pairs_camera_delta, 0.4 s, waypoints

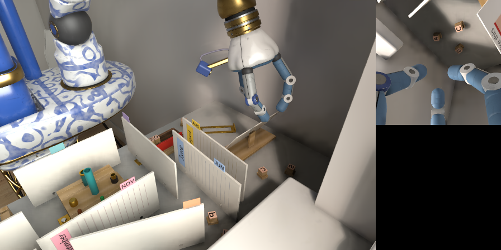R 153 -31 509, 36 88 31, 51 -46 72, 31, tips 0 -25 147, 19 11 146, -20 11 147. Base. Camera 470, -5 -81 -59

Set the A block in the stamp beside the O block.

position x=+42 y=+72 z=+31 rotation rx=-0.2 ry=-37.0 rz=-1.4 grip=+1 thumb thumb_x=+0 thumb_y=+0 thumb_z=+0 index index_x=+0 index_y=+0 index_z=+0 middle middle_x=+1 middle_y=+0 middle_z=+0 | base forward=+0 left=+0 turn_left=+0.0
